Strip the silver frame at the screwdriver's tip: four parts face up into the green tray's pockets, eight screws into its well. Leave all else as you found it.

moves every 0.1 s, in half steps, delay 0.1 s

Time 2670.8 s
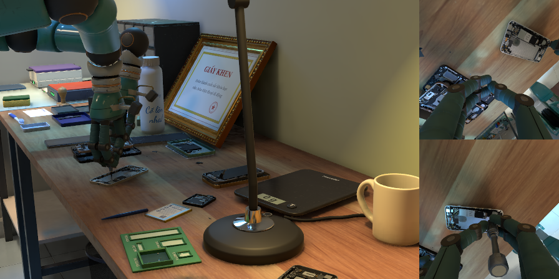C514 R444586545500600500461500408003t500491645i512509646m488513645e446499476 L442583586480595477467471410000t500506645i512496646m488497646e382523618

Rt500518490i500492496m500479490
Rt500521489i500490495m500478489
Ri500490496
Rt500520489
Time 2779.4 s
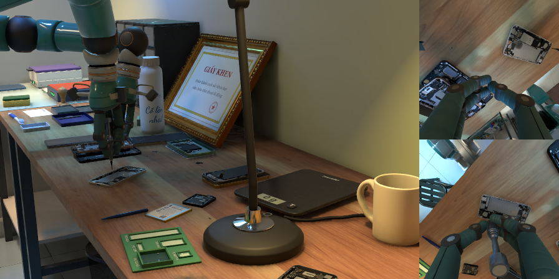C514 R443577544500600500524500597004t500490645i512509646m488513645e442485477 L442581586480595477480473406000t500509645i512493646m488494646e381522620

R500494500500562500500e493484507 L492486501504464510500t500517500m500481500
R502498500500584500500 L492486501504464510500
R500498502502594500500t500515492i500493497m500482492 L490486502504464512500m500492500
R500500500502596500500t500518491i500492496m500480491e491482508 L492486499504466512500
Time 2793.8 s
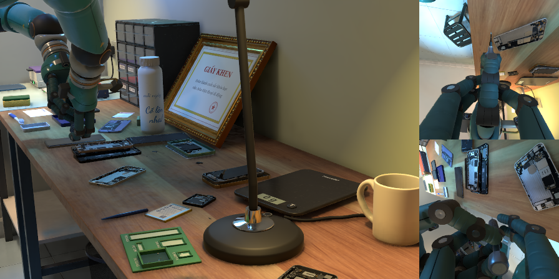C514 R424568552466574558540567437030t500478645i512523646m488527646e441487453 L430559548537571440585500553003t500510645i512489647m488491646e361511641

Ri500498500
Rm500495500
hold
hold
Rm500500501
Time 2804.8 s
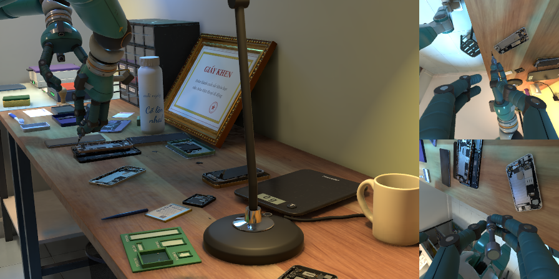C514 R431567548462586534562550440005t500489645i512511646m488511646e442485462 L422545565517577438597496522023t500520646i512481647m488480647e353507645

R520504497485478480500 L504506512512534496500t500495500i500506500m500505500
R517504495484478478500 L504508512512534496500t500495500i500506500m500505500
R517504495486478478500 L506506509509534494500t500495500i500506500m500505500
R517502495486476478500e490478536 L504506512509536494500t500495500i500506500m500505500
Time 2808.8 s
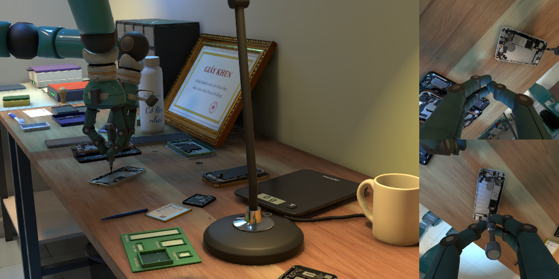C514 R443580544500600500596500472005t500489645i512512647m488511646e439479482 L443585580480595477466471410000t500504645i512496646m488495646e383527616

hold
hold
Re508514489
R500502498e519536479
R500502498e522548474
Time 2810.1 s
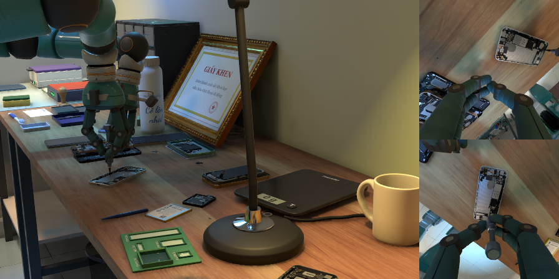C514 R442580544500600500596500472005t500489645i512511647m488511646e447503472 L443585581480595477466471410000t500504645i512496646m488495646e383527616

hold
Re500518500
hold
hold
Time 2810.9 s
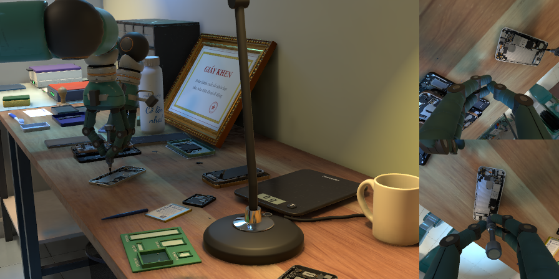C514 R443580544500600500592500462005t500489645i512512647m488511646e448512470 L443585580480595477466471410000t500504645i512496646m488495646e383526616

R502502502500586500500t500518491i500486494m500485493e500496502
R502506502500554500500t500520489i500484493m500483491
R504510501500520500500t500521489i500483493m500482491
R502512502t500518491i500485494m500484493
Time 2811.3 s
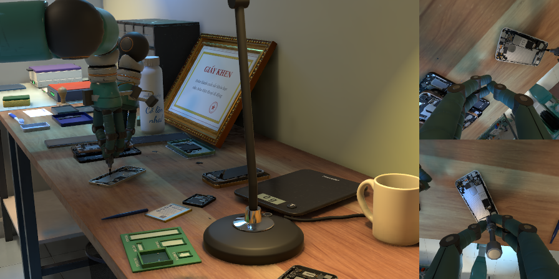C514 R443580544500600500557500418005t500489645i512511647m488511646e448513471 L443585581480595477466471410000t500504645i512496646m488495646e383526616

R500510502t500514493i500489495m500488494
R500506500
R500504500
R500506500i500489496
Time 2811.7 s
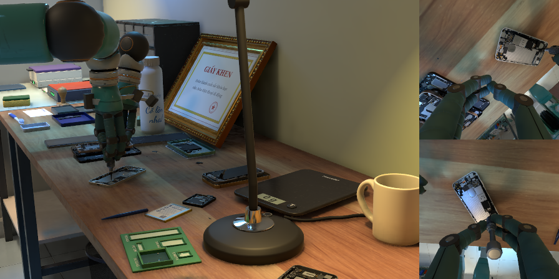C514 R444582545500600500557500418005t500489645i512511646m488511646e448513471 L443585580480595477466471410000t500504645i512496646m488495646e383526616

hold
Rt500516492i500487495m500486494
Rt500518491i500485494m500484493
Rt500520489i500483493m500482492
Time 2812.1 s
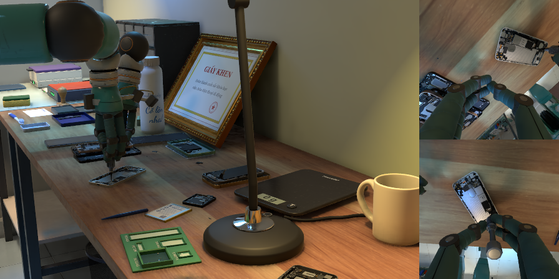C514 R444582545500600500557500418005t500489645i512511646m488511645e448513471 L443585580480595477466471410000t500504645i512496646m488495646e383526616

hold
R500506498500494500500
R500506498500470500500
R498504498498442500500
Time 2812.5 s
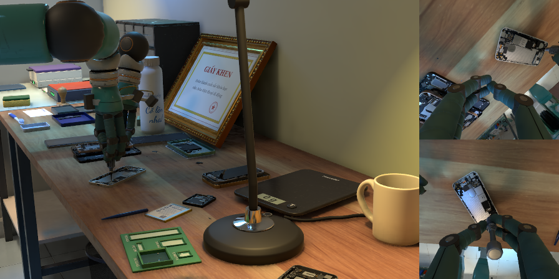C514 R444582545500600500560500420004t500490644i512511646m488511645e448514471 L443585580480595477466471410000t500504645i512496646m488495646e383526616

R498506498498418500500
R498506498500402502500e500500500
R497504496500396502500
R499504496500396500500
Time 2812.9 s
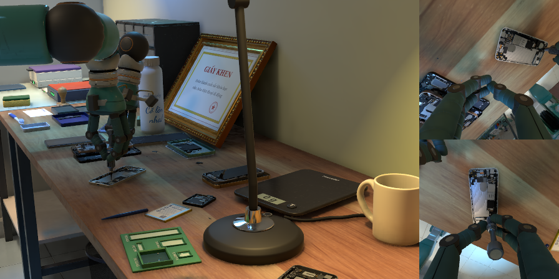C514 R443582544500600500595500470004t500490644i512511646m488511645e448513471 L443585580480595477466471410000t500504645i512496646m488495646e383527616

R499506496498396500500
R500504498498394500500e500498500
R500504498500394500500
R499504496500402500500
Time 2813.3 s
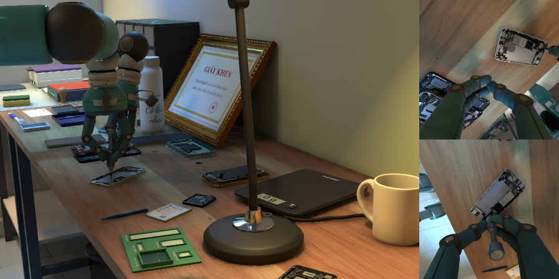C514 R443582544500600500590500544004t500490644i512511646m488511645e448513470 L443585580480595477466471410000t500504645i512496646m488495646e383526616

R499504496498438500500
R502504498498476500500
hold
R500502500
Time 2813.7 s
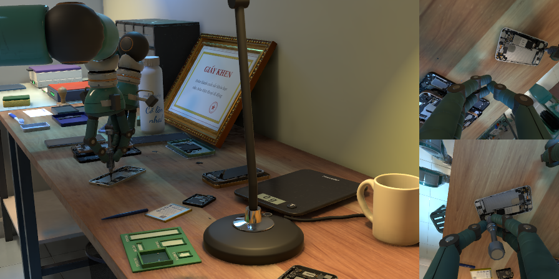C514 R443583544500600499568500574004t500490644i512511647m488511646e448514470 L443585580480595477466471410000t500504645i512496646m488495646e383526616

hold
R500498500
R500494500
R500494500t500517492i500485494m500484493
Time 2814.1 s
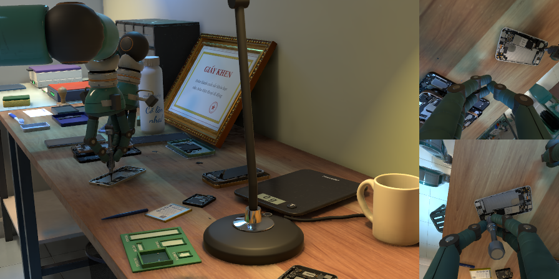C514 R443583543500600499568500574004t500490644i512511647m488511646e448514470 L443585580480595477466471410000t500504645i512496646m488495646e383526616

Rt500513494i500488495m500487494
R500498502
hold
R500500502
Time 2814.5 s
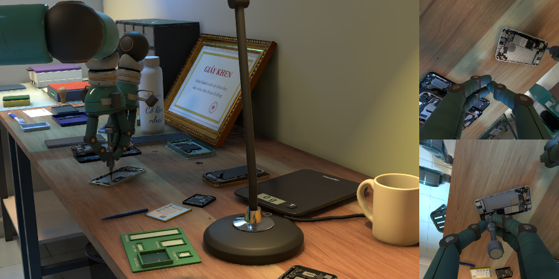C514 R443582544500600499568500573005t500489645i512511647m488511646e448514470 L443585580480595477466471410000t500504645i512496646m488495646e383526616

R500504500
R500504500
R500504500
R500504500
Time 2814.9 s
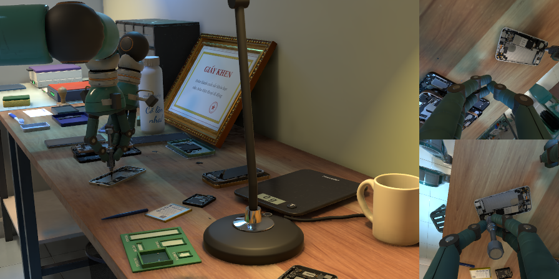C514 R443582544500600499568500573005t500489645i512511647m488511646e448514470 L443585580480595477466471410000t500504645i512496646m488495646e383526616

R500506500
Rt500516493i500486494m500486494
Rt500518491i500484493m500484493
Rt500520490i500483492m500482492
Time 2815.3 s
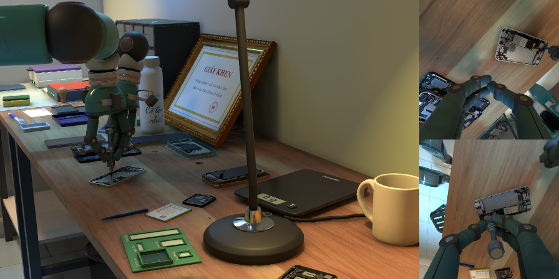C514 R443582544500600500568500573005t500489645i512511647m488511645e448514470 L443585580480595477466471410000t500504645i512496646m488495646e383526616

hold
R500506500500494502500
R500506500500470502500
R500504498500442500500e500496500
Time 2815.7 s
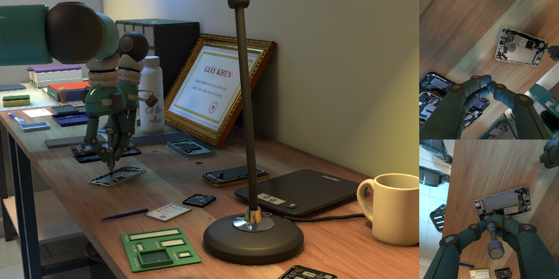C514 R443582544500600500565500576004t500489645i512511646m488511645e448514470 L443585580480595477466471410000t500504645i512496646m488495646e383526616

R502504498500418500500
R502506498500402500500
R502506498500396500500
R502504498500396500500e500498500
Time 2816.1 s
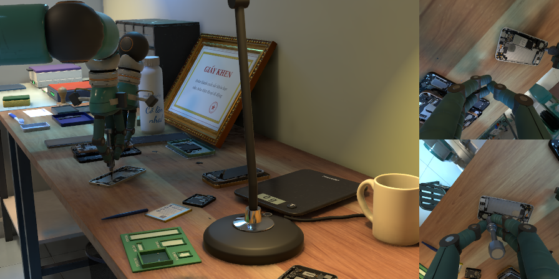C514 R444582544500600500509500600004t500489645i512511646m488511645e448514470 L443585580480595477466471410000t500504645i512496646m488495646e383526616

R502504500498396500500
R502504500498394500500
R502506500500394502500
R502506500500402502500e500498498
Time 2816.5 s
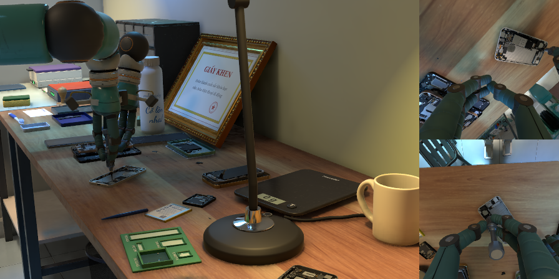C514 R444582544500600500437500578004t500489645i512511646m488511645e448514470 L443585580480595477466471410000t500504645i512496646m488495646e383527616

R500504498500438500500
R500504500500476500500
hold
hold
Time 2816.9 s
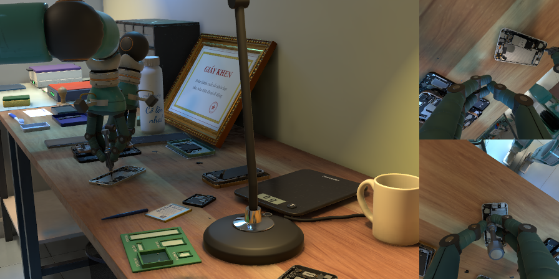C514 R444582544500600500413500550004t500489645i512511646m488511645e448513470 L443585580480595477466471410000t500504645i512496646m488495646e383526616

hold
R500506498498470500500
R500506498498438500500
R500504498500416500500
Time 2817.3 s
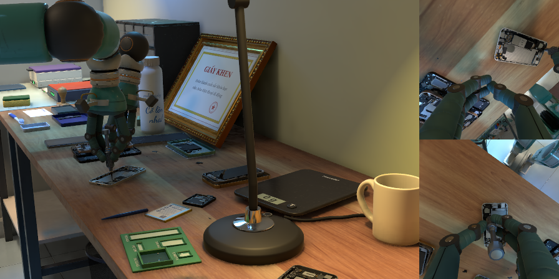C514 R444582544500600500407500537004t500489645i512511646m488511645e448513470 L443585580480595477466471410000t500504645i512496646m488495646e383526616

R500506500500404500500
R500506500500398500500e500498502
R500504500498396500500
R500504500498396500500
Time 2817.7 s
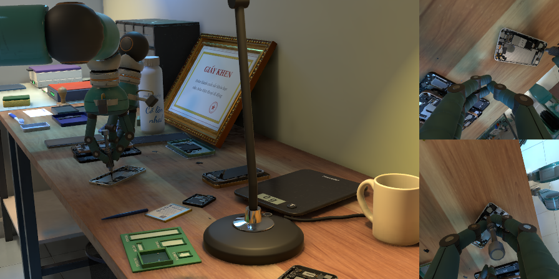C514 R444582544500600500402500478004t500489645i512511646m488511645e448513470 L443585580480595477466471410000t500504645i512496646m488495646e383527616

R500506500498396502500
R500506500500396502500e500500500
R500504500500402500500
R500504500500438500500
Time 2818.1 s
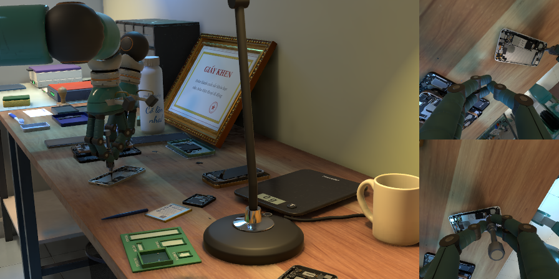C514 R444583544500600500452500412004t500489645i512511646m488511646e448513470 L443585580480595477466471410000t500504645i512496646m488495646e383527616

R500502500500476500500
hold
hold
R500498500
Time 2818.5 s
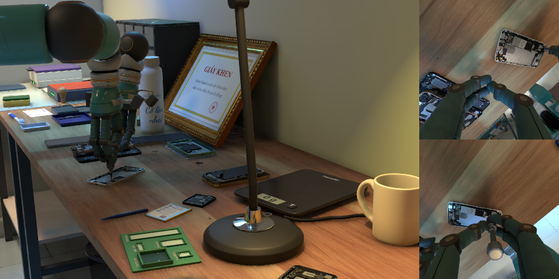C514 R444583544500600500470500405004t500489645i512511646m488511646e448514470 L443585580480595477466471410000t500504645i512496646m488495646e383527616

R500494500
R500494500
hold
R496498501
